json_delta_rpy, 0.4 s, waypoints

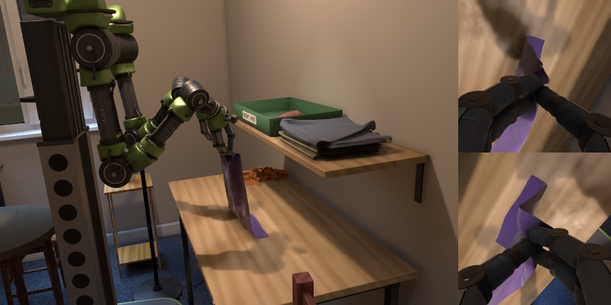R 457 -182 328, 23 4 -97, -67 -72 -19, 0, tips 0 -7 146, 12 4 147, -12 4 147. L 433 31 328, 22 3 -97, 90 37 22, 0, tips 0 8 145, 12 -4 147, -12 -6 147. Base. Camera 322 -1433 670, 11 96 -27, 99 -13 -6

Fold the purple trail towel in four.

{"right": {"position": {"x": -22.5, "y": -3.5, "z": -40.9}, "rotation": {"roll": -0.9, "pitch": 3.4, "yaw": 0.0}, "thumb": {"thumb_x": 0.0, "thumb_y": 13.7, "thumb_z": -6.6}, "index": {"index_x": 0.0, "index_y": -11.1, "index_z": -5.5}, "middle": {"middle_x": 0.0, "middle_y": -12.3, "middle_z": -5.9}}, "left": {"position": {"x": -28.0, "y": -3.9, "z": -39.7}, "rotation": {"roll": -0.4, "pitch": 3.4, "yaw": 0.0}, "thumb": {"thumb_x": 0.0, "thumb_y": -13.3, "thumb_z": -6.2}, "index": {"index_x": 0.0, "index_y": 11.7, "index_z": -5.4}, "middle": {"middle_x": 0.0, "middle_y": 11.1, "middle_z": -5.4}}, "base": {"forward": 0.0, "left": 0.2, "turn_left": 0.0}}
